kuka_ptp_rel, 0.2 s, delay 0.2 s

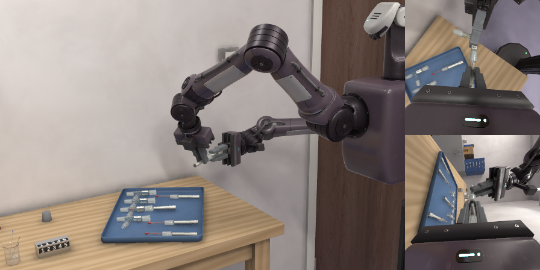R joints 66 -19 -70 39 -40 43 127, 450 370 149, -34 94 0, 0 0 100, 15. L joints 8 135 -32 110 -22 50 -113, 412 434 158, 24 -41 -88, -87 -50 0, 10. Torso joints 639. Camera -916 1177 633, 84 -47 -25, -50 -87 -3

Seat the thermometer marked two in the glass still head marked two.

R: GRIP(29.8)
L: GRIP(0.3)
